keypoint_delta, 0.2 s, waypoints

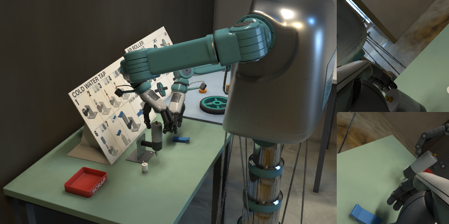R 26 823 1532, 0 100 0, -40 0 -92, 37, tips 15 21 124, 21 73 126, 4 72 125. L -46 746 1389, 1 100 1, -88 1 47, 51, tips 15 -14 124, 21 -80 125, 5 -79 125. Base. Camera 886, 0 44 90, 100 1 0

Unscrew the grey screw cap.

R500500500499500495502500504t500500500i500500499m500500500 L499501500524499519473501479t500496500i500504500m500504500 B500500500
